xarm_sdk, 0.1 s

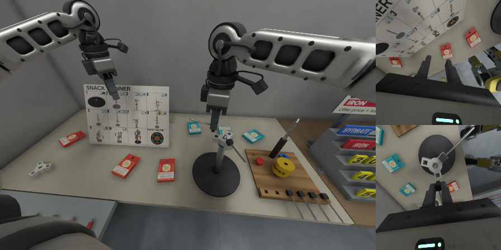R 424 54 263, 0 -1 -100, -100 -8 0, 15. L 419 421 302, 0 0 -100, -50 -87 0, 36. Base. Head 20 40. Camera 120 29 505, 72 26 -64, 34 -94 0
right.set_servo_cartesian([424.1, 54.0, 263.0, 179.9, -0.4, -85.4])
right.set_gripper_position(115)
left.set_servo_cartesian([419.3, 420.5, 301.8, 179.9, 0.2, -30.0])
left.set_gripper_position(277)
base.move(0.0, 0.0, 0.0)
head.move(19.9, 40.1)

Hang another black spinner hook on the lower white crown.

right.set_servo_cartesian([424.6, 42.1, 254.2, 179.7, 0.0, -85.0])
right.set_gripper_position(0)
left.set_servo_cartesian([419.2, 420.4, 301.8, 179.9, 0.2, -30.0])
base.move(0.1, 0.0, 0.0)
